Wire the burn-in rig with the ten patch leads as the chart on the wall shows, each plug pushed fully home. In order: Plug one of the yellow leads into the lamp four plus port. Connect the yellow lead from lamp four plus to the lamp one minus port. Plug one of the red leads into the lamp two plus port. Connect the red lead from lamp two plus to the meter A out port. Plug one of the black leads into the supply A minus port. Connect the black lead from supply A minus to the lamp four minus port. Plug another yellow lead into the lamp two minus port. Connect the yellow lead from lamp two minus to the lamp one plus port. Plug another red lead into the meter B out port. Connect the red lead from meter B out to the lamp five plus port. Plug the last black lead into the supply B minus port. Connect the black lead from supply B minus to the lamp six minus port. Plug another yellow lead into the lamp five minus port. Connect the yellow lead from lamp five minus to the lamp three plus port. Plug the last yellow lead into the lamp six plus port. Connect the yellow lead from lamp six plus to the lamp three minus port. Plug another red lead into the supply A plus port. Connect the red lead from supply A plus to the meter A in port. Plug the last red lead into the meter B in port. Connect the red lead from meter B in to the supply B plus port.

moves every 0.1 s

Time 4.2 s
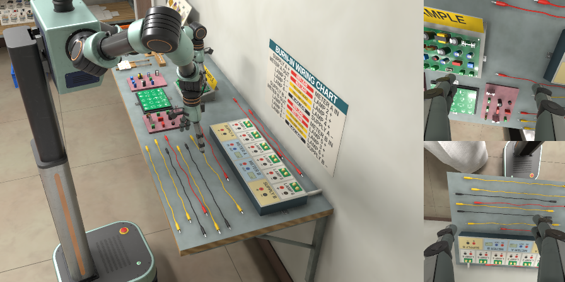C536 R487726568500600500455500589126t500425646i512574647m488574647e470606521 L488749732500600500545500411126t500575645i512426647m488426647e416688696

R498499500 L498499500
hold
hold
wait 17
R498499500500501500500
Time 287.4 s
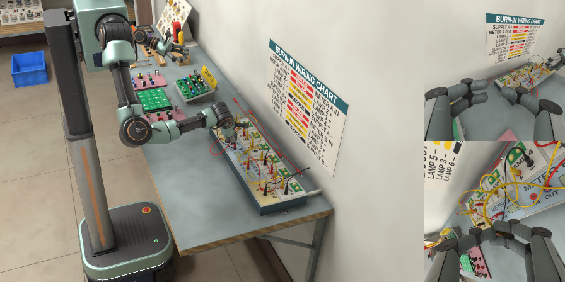C536 R526753613524577559489563423000t500494629i512507630m488499628e440705547 L476717715591533474473500404018t500518630i512483630m488483630e344710724

R538497515508501467500
R538503514506504467500
R534511514504507470500
R530518513503509474500
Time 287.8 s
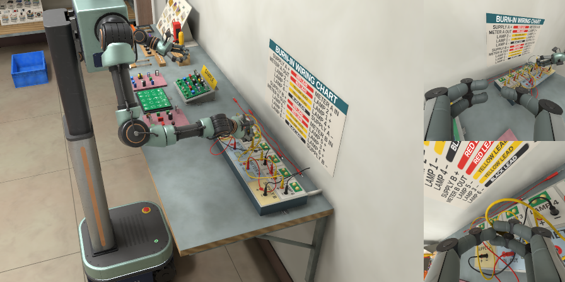C536 R545753620559549564522567429000t500494629i512507630m488499628e436713557 L476717715591533474473500404018t500518630i512483630m488483630e344710724

R523526514502508481500
R513533515501506489500
R504533513500504495500
R500528508
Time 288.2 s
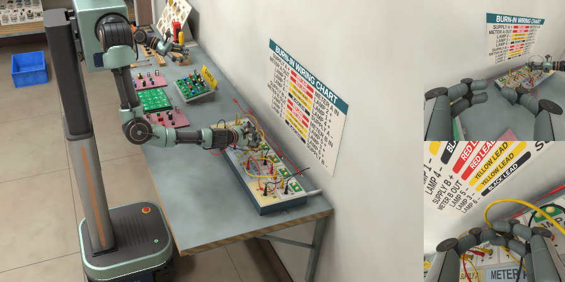C536 R552765625572536559528563428000t500494629i512506630m488499628e437719573 L476717715591533474473500404018t500518630i512483630m488483630e344710724

R499518504t500511492i500488494m500494497
Rt500508495i500491496m500497499
R499501500t500506496i500492497m500498499
hold
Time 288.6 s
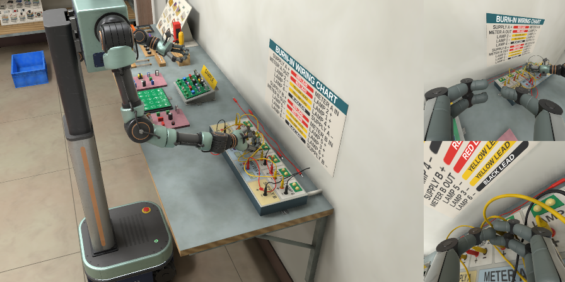C536 R552770626573536559528563427000t500493629i512507631m488499629e438720576 L476717715591533474473500404018t500518630i512483630m488483630e344710724

Rt500507495
R499499500
hold
R499500500500499499500
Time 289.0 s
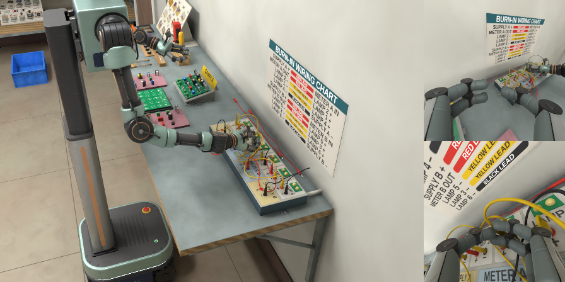C536 R552770626573536559528563427000t500493629i512507631m488500629e438720576 L476717715591533474473500404018t500518630i512483630m488483630e344710724

R498503500500498497500
R498505500499499496500
R498507500
R499506500500500499500
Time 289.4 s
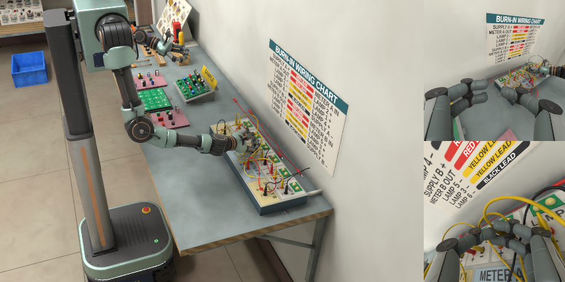C536 R552772626573534559531561427000t500493629i512507631m488500629e438720577 L476717715591533474473500404018t500518630i512483630m488483630e344710724

R499506500
R499506500
R499507500
R499505500
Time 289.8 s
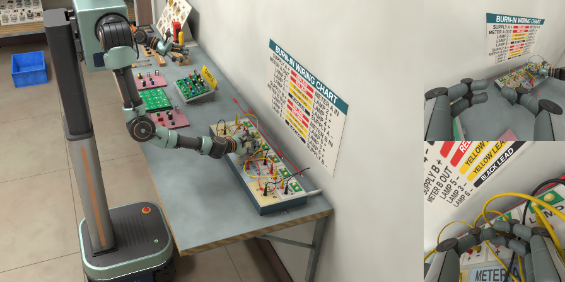C536 R552775627573533560531561427000t500493630i512506631m488500629e439720578 L476717715591533474473500404018t500518630i512483630m488483630e344710724

Rt500508495i500491496m500497498
R499502499t500510493i500490494m500495497
Rt500512492i500489493m500494496
Rt500513490i500488492m500493495
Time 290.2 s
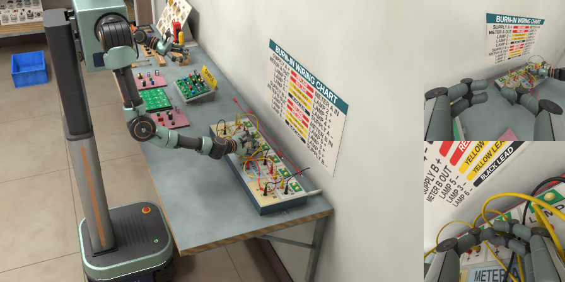C536 R552775627573533560531561427000t500493630i512506631m488499629e440720578 L475717715591533474473500404018t500518630i512483630m488483630e344710724

R498502499499500502500t500515489i500486491m500492494
R498502499495499505500t500516488i500485491m500491494
R498502499492499509500
R499501499491500511500t500515489m500492494
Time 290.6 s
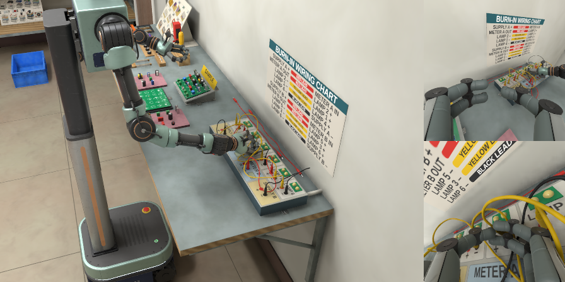C536 R552776627569544557527558423000t500494629i512506631m488498629e439720578 L476717715591533474473500404018t500518630i512483630m488483630e344710724

R499501498491501512500t500512491i500488493m500495496
R499502497490501512500t500508494i500491495m500498498
R499504496493500508500
R498508496t500510493i500490495m500496497
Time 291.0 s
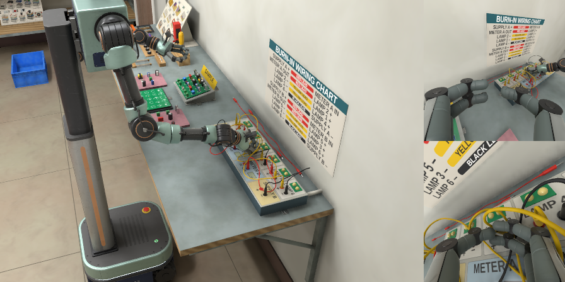C536 R552777626563558552519553417000t500493630i512506631m488499629e441720578 L475717716591533474473500404018t500518630i512483630m488483630e344710724

R498511496499500501500t500512492i500489494m500495496
R497513496t500514490i500488493m500494495
R497514497t500516489i500487492m500493494
R497515497t500517488i500485491m500492494
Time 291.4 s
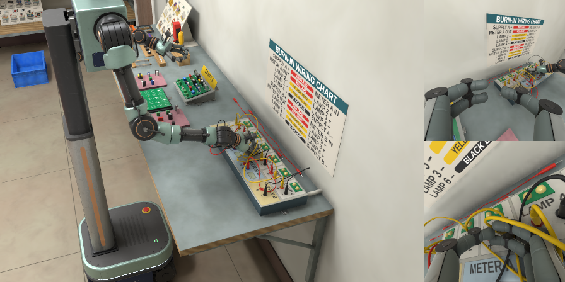C536 R552778626564558551519553417000t500492630i512505630m488498629e442720578 L475717716591533474473500404018t500518630i512483630m488483630e344710724

R498512497
hold
hold
R498505498
R499499500500500500500i500486491
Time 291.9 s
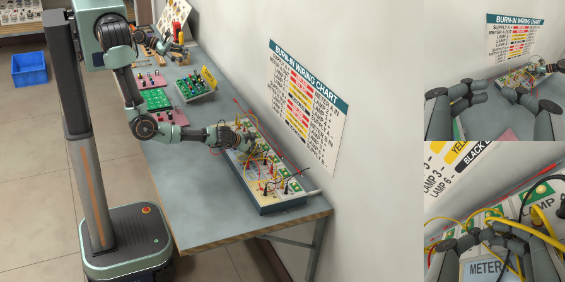C536 R552778626563558551519553417000t500492630i512505631m488498628e442720578 L475717716591533474473500404018t500518630i512483630m488483630e344710724

R499498500t500511492i500492494m500499497
R499498499t500499497i500503498m500510500
Rt500490500i500511500m500518502
Rt500488501i500512500
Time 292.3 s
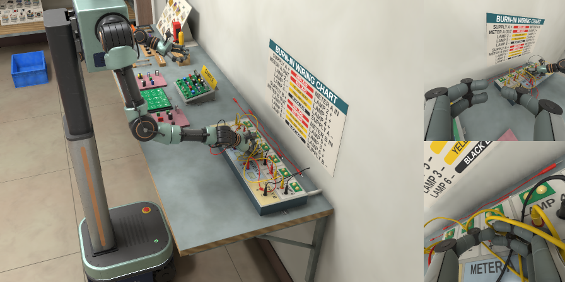C536 R552778626564558551519553417000t500491628i512509630m488505628e441720578 L476717715591533474473500404018t500518630i512483630m488483630e344710724

Rt500488502i500511501m500512502
Rt500494501i500508501m500507501
Rt500497500m500505501
hold
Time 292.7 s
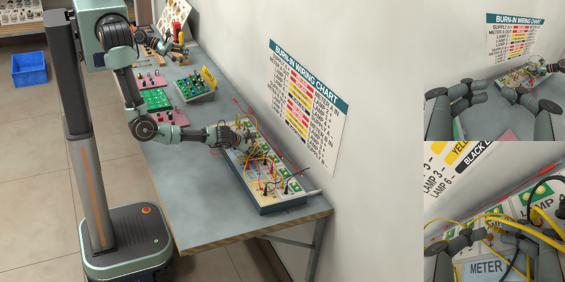C536 R552778626564558551519553417020t500480630i512519631m488516630e441720578 L476717715591533474473500404018t500518630i512483630m488483630e344710724

hold
R498499499t500501500i500500499
Rt500503499m500500499
R497500498t500506498i500497499m500497499
R496498497t500507497i500495498m500495498
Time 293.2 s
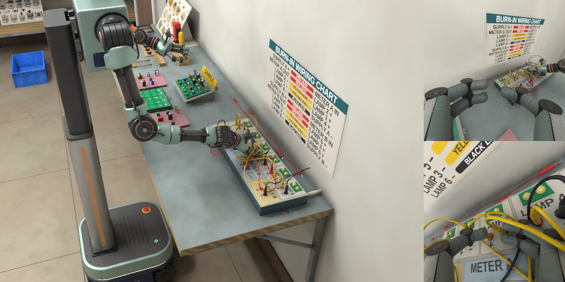C536 R551778626564558551519553417019t500482629i512520630m488517630e441720578 L476717715591533474473500404018t500518630i512483630m488483630e344710724

R494495496t500508497i500494498m500494498
R490486495t500497502i500499501m500502501
R483476494
R475467496499498498500i500502503 L498499500
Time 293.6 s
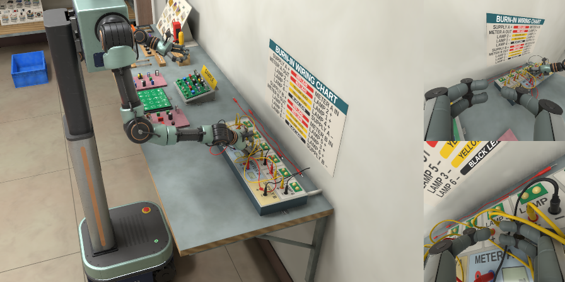C536 R547773624564558551519553417014t500484629i512516630m488515630e436719573 L476717715591533474473500404018t500518630i512483630m488483630e344710724

R469460501499496496500i500502502
R465456507498493492500i500501500
R464456512497491489500
R463457515495488487500
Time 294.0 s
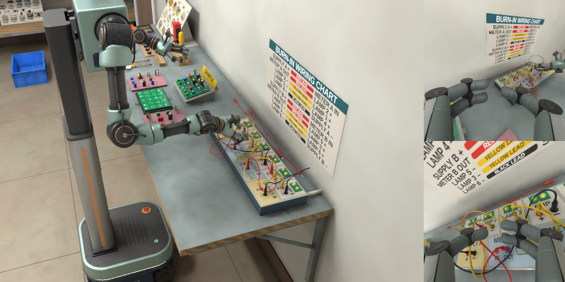C536 R536758625564554554529548417018t500482630i512517631m488517630e423717563 L475717715591533474473500404018t500518630i512483630m488483630e344710724

R463458517495487486500
R463459519495486485500
R463459520495485484500
R463460520495485483500
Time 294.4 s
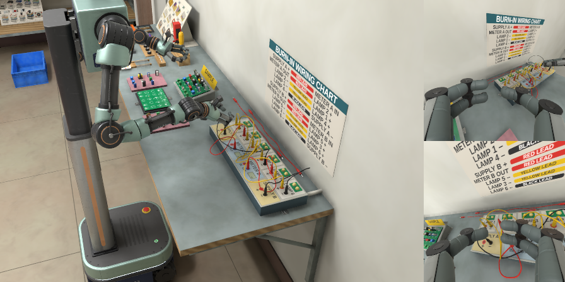C536 R520740633564546562552533421018t500482630i512517631m488517630e412713558 L475717715591533474473500404018t500518630i512483630m488483630e344710724

R464460520495485483500
R467463520495485484500
R470466519495485485500
R475472515496488487500
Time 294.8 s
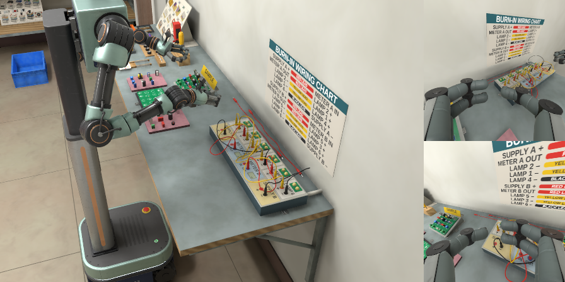C536 R504723643559536573575509435018t500482630i512517631m488517630e404711557 L475717715591533474473500404018t500518630i512483630m488483630e344710724

R480478511497490490500
R488487506498494494500
hold
hold
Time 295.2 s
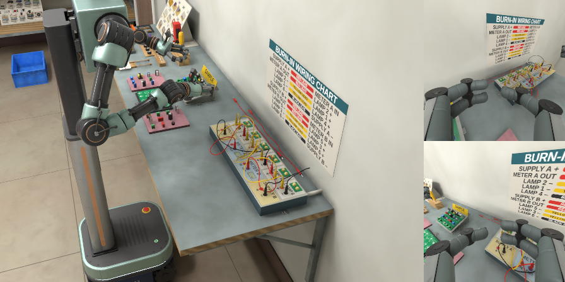C536 R499716646555533577581500442018t500482630i512517631m488517630e401710558 L475717715591533474473500404018t500518630i512483630m488483630e344710724

hold
hold
R500500500
R500500501
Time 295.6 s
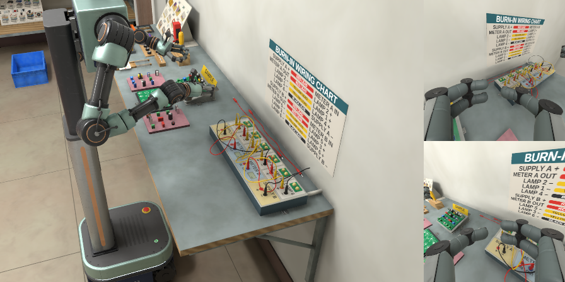C536 R499717646555533577581500442018t500482630i512517631m488517630e402710557 L475717715591533474473500404018t500518630i512483630m488483630e344710724

R500500501
hold
hold
B500500499
B502499492
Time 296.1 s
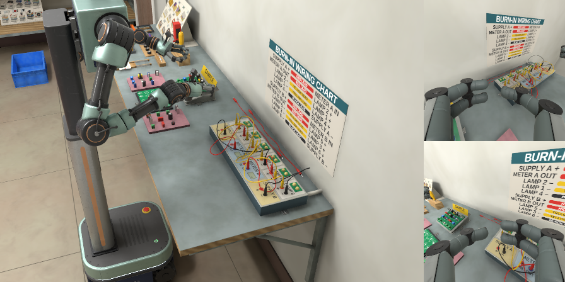C536 R499717646555533577581500442018t500482630i512517631m488517630e401711558 L476717715591533474472500404018t500518630i512483630m488483630e344710724

B505497479
B509494464
B512492450
B515490439
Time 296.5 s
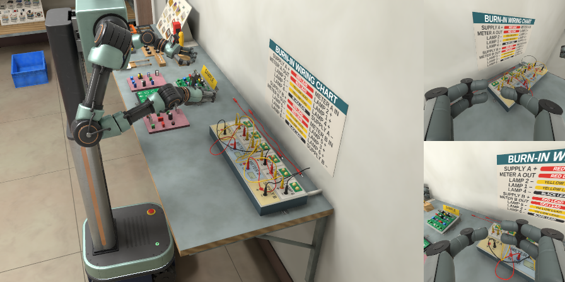C536 R503717632564533570574500433018t500482630i512517631m488517630e397711557 L487717704587533464462500408018t500518630i512483630m488483630e355710727

B517489431
B518487425
B518487423
B518487424
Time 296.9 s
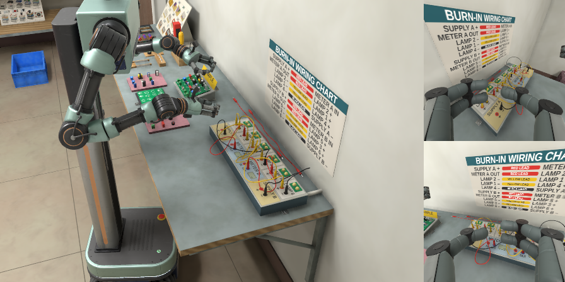C536 R506717605577533555558500418018t500482630i512517631m488517630e386711554 L506717678577533446443500418018t500518630i512483630m488483630e381710729

B517489431
B514491440
B512492450
B508494464
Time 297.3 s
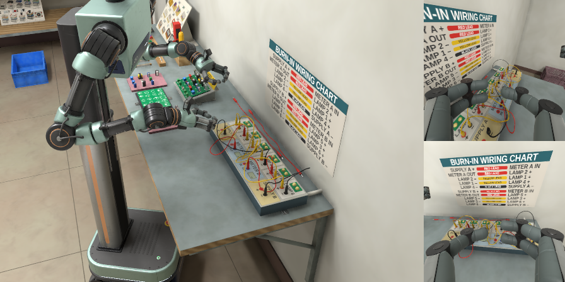C536 R505717584585533541544500410018t500482630i512517631m488517630e377711553 L517717656568533434430500428018t500518630i512483630m488483630e404710727

B505497479
hold
hold
hold
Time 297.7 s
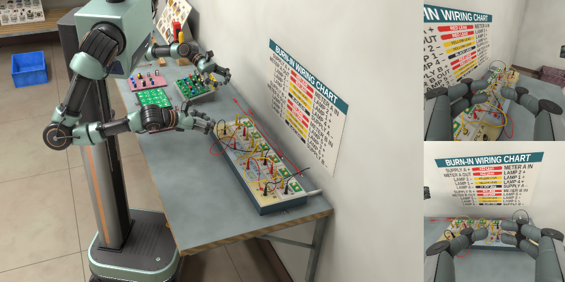C536 R504717581586533539542500409018t500482630i512517631m488517630e375711554 L518717653566533432428500430018t500518630i512483630m488483630e408710726

hold
hold
hold
L498512505507503499500
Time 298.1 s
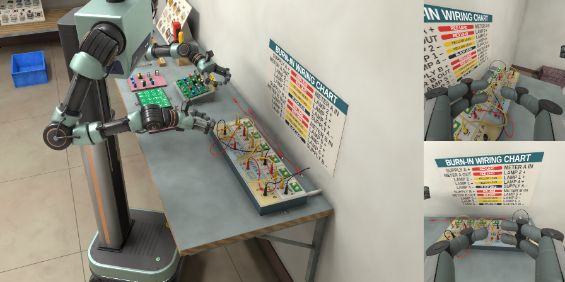C536 R504717581586533539542500409018t500482630i512517631m488517630e375711554 L518717653566533432428500430018t500518630i512483630m488483630e408710726

L497525512514506498500
L498537522522511497500
L502541530528515497500
L506543538531519497500
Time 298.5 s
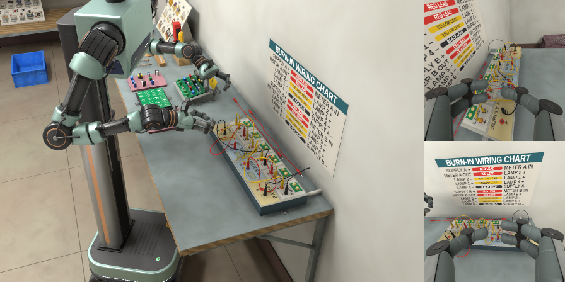C536 R504717581586533539542500409018t500482630i512517631m488517630e375711554 L517734664556553436418525449018t500518630i512483630m488483630e414705738

L510541542530522497500
L513538546529524497500
L515534548528526496500
L517530550526528495500
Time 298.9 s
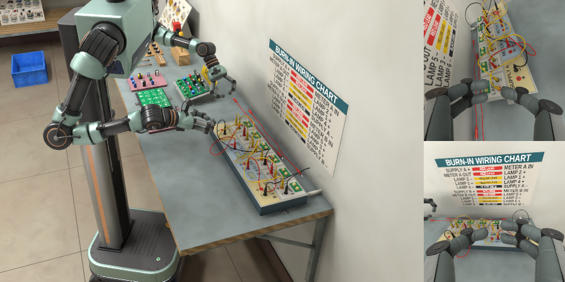C536 R504717581586533539542500409018t500482630i512517631m488517630e375711554 L522748681541572444410541488018t500518630i512483630m488483630e429697751

L518527551525529494500
L519524550523529493500
L521523551522530492500
L522522551522530490500
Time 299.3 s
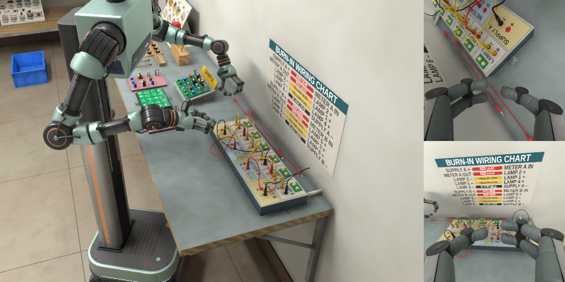C536 R504717581586533539542500409018t500482630i512517631m488517630e375711554 L532761705526587458424545546018t500518630i512483630m488483630e439697751

L522522552522531489500
L522521551521530489500
L522522550519528489500
L520523544517525489500
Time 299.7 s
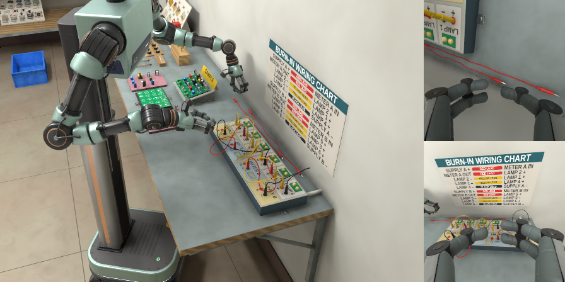C536 R504717581586533539542500409018t500482630i512517631m488517630e375711554 L542771727526593472458537583018t500518630i512483630m488483630e448700747

L516523536514520490500
L511522524509512494500
L506520514
L502512506
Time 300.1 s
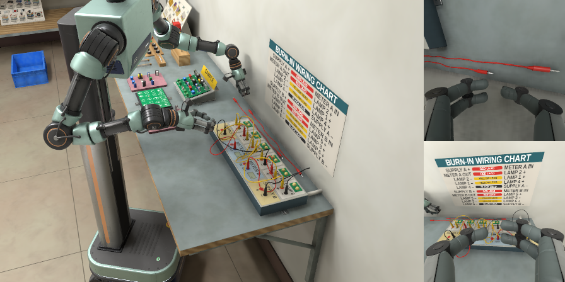C536 R504717582586533539542500409018t500482630i512517631m488517630e375711554 L546779736529593477473531591018t500518630i512483630m488483630e453703743

L500504502
hold
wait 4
L499498499
hold
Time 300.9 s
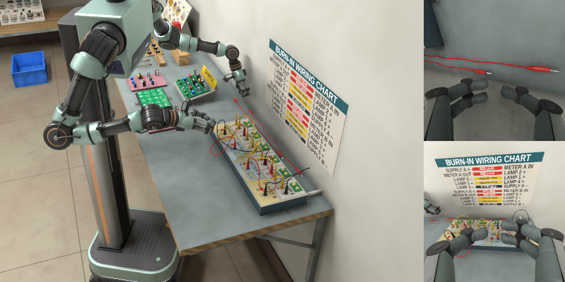C536 R504717581586533539542500409018t500482630i512517631m488517630e375711554 L546780736529593478473530591018t500518630i512483630m488483630e453703742

hold
hold
L499507499
L499515500
L499519499
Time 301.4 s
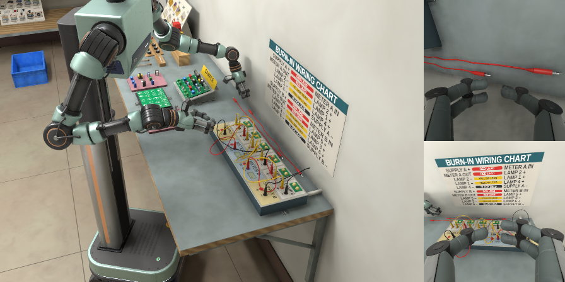C536 R504717582586533539542500409018t500482630i512517631m488517630e375711554 L546783736529593478473530591018t500518630i512483630m488483630e454704740

L499519500
L499519500
L499518500
L499515500
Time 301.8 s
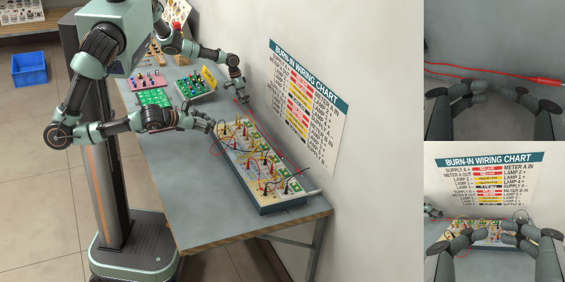C536 R504717581586533539542500409018t500482630i512517631m488517630e375711554 L546792737529593478473530591018t500518630i512483630m488483630e457707735

L499512499
L499508499
L498504499
L492501497
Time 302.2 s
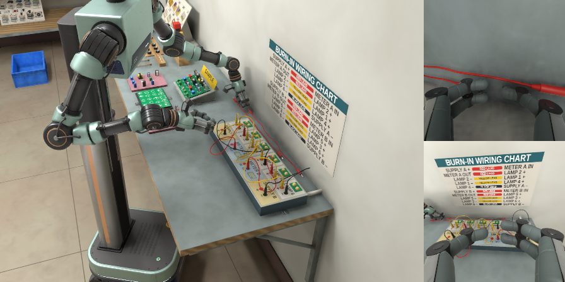C536 R504717581586533539542500409018t500482630i512517631m488517630e375711554 L546796736529593478473530591018t500518630i512483630m488483630e459708733

L485500495
L482500494
L481500494
L481499493
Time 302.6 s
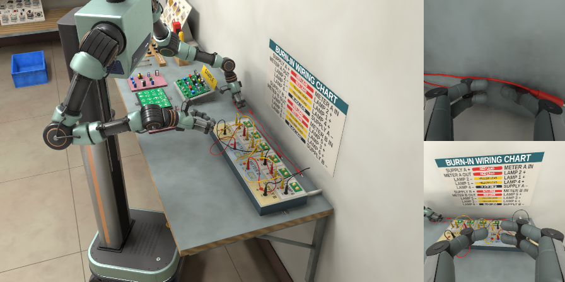C536 R504717581586533539542500409018t500482630i512517631m488517630e375711554 L540796734529593478473530592018t500518629i512483630m488483630e452708735

L483498494
L490493496
L497485499
L500476499
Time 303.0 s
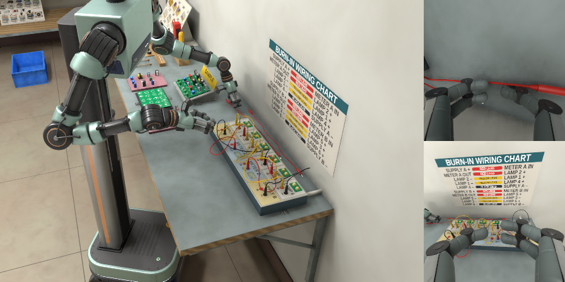C536 R504717581586533539542500409018t500482630i512517631m488517630e375711554 L536793733529593478473530592018t500518630i512483630m488483630e446707739

L499471499
L498479499
hold
hold
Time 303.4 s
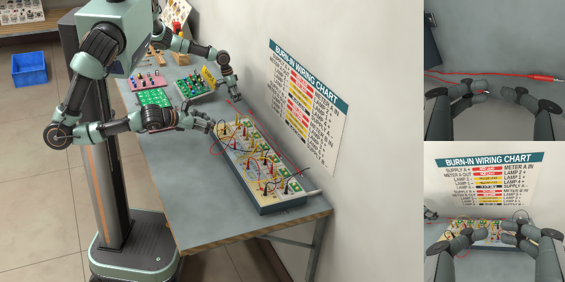C536 R504717582586533539542500409018t500482630i512517631m488517630e375711554 L536786732529593478473530591018t500518630i512483630m488483630e444704744

hold
hold
hold
hold
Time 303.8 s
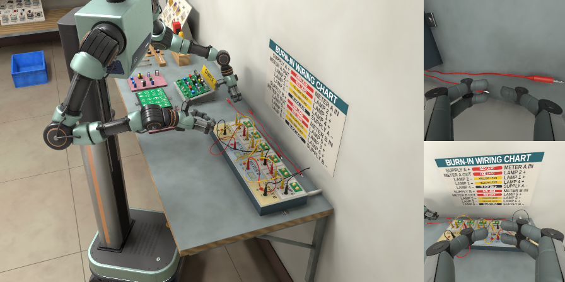C536 R504717581586533539542500409018t500482630i512517631m488517630e375711554 L536786732529593478473530591018t500518630i512483630m488483630e444704744

hold
hold
hold
hold
